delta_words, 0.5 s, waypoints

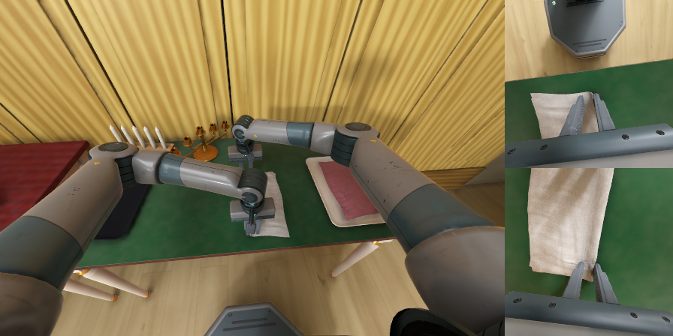R -26 628 536, 1 100 0, -99 1 -10, 23. L 1 628 286, 0 100 0, -99 0 -10, 23. Base. Camera 642, 0 73 68, 100 0 0

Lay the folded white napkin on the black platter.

R right 16 down 1 away 1 tipaway 0 close 16 L right 15 down 2 away 2 tipaway 0 close 16 B500500500
